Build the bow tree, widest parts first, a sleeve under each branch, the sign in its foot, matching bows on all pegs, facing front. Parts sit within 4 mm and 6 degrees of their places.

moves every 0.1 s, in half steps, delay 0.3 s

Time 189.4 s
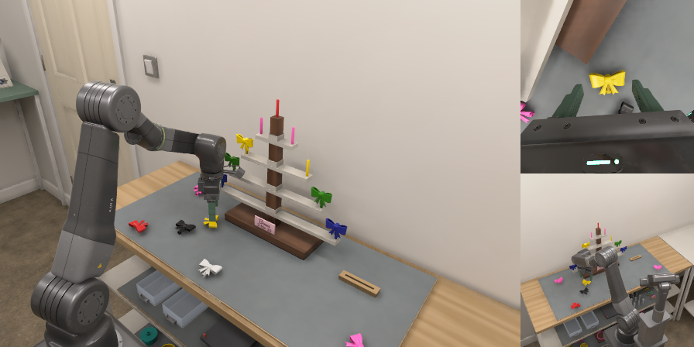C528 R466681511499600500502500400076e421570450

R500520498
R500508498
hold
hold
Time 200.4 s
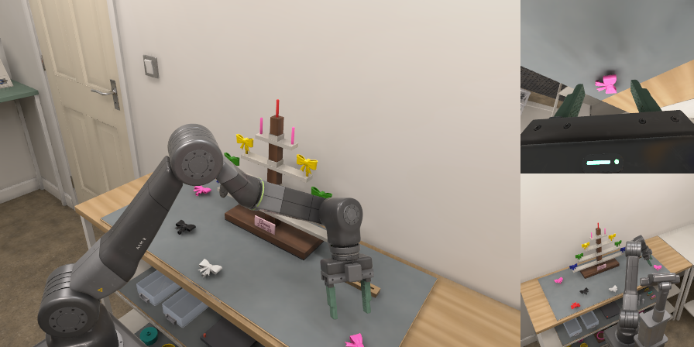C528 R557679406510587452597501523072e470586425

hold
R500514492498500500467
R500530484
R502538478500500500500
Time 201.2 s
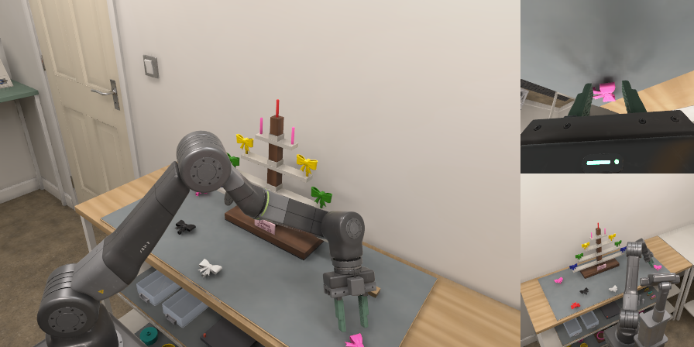C528 R558687402511587451597501524039e474589424

hold
hold
hold
R498498500500500500483
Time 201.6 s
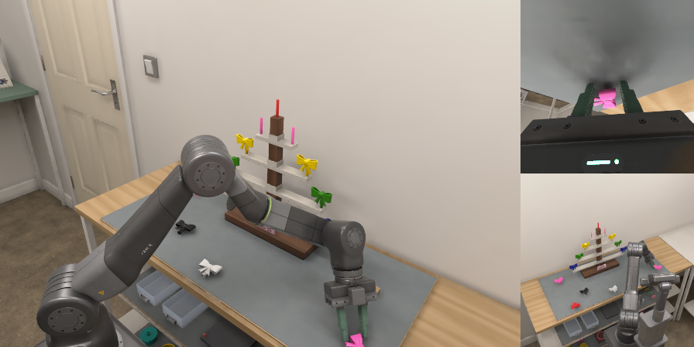C528 R559690400511587451597501524039e475590423

hold
hold
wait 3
R498496501
R498482501500500500494
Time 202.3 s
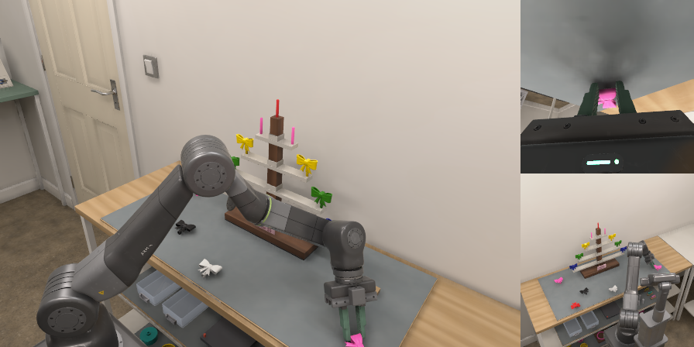C528 R559690400511587451597501524026e475590423

R496464501
R486444507503500497500
R473428518504498493500
R451414537507494487500
R435406554511492480500
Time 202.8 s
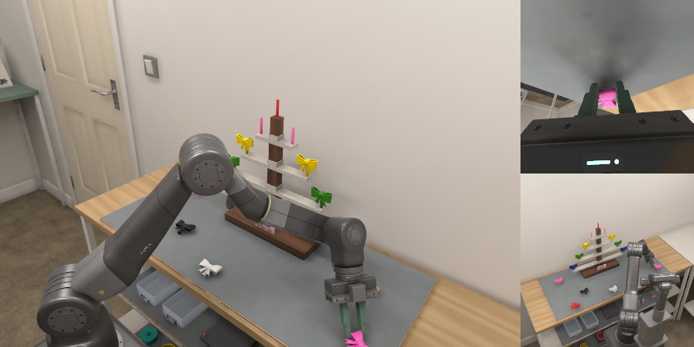C528 R558685400511587451597501524026e472587423

R425406568517492473500
R425410576520490470500
R428412583522488469500
R431414586523486465500
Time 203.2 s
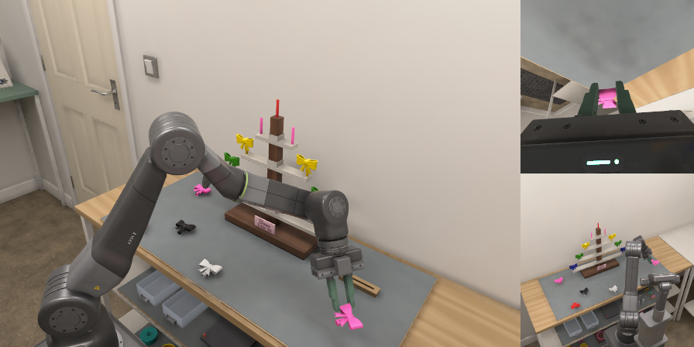C528 R548667409523588458595488528026e450571422

R434416591524486461500
R435416595526484461500
R437416602527484459500
R441416605527484457500
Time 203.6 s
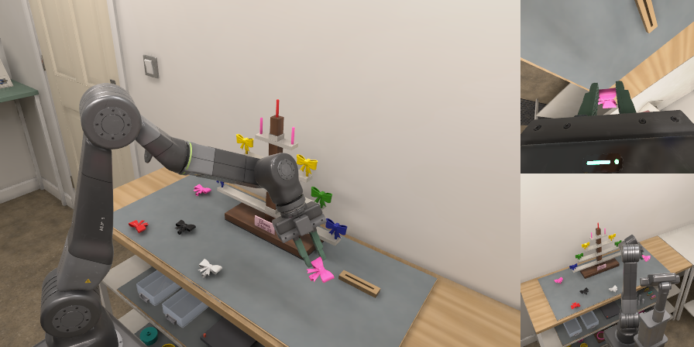C528 R533649427548584475586460532026e422560416

R444416606527484457500
R446418606527482459500
R450420609527484459500
R453422612524484461500
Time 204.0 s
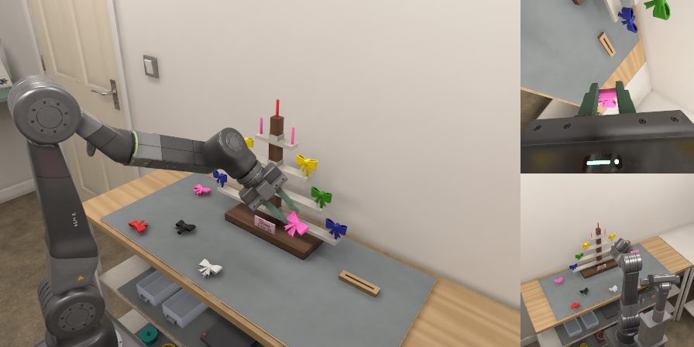C528 R520631449573568497565430530026e402557406

R457422615524484461500
R458420617524484461500
R459422620524484463500
R463424623521486466500
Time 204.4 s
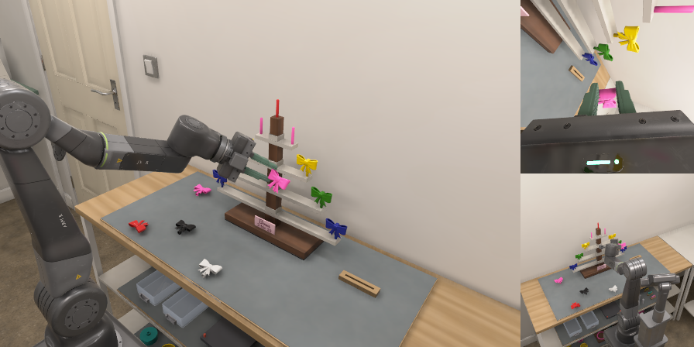C528 R509614471589543516539410521026e397557402

R470430618518488469500
R478438612517490475500
R486450596513492481500
R491464576508496485500
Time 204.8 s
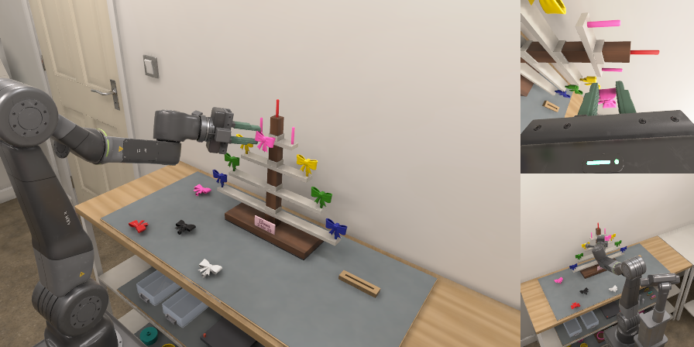C528 R500598496594516530514401508026e402557408

R497480551504498491500
R503494530
R505498512
hold
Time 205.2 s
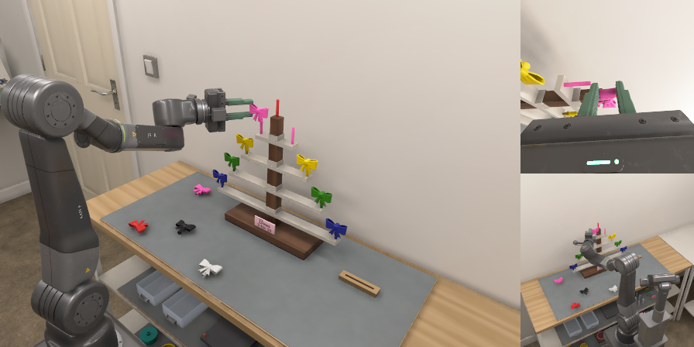C528 R497589515594501535501400501026e407558418

hold
R499498498
hold
hold
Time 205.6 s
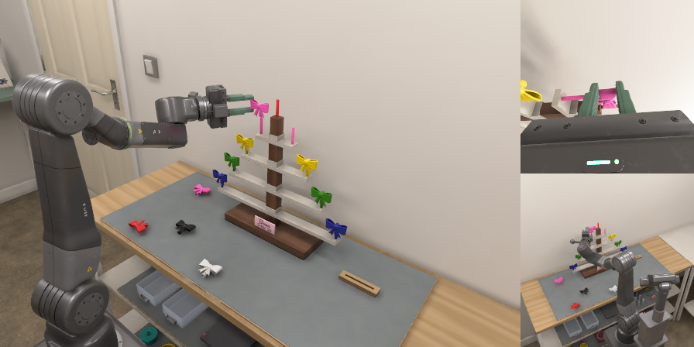C528 R497588518594500535500400500026e407558419

hold
R501498496
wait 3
R500500500
hold
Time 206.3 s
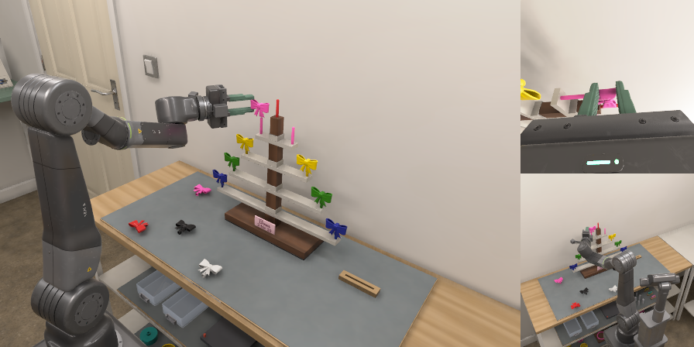C528 R498588518594500535500400500026e407558419

R500502500
R499504498
R499506498
R499506498
R500506500
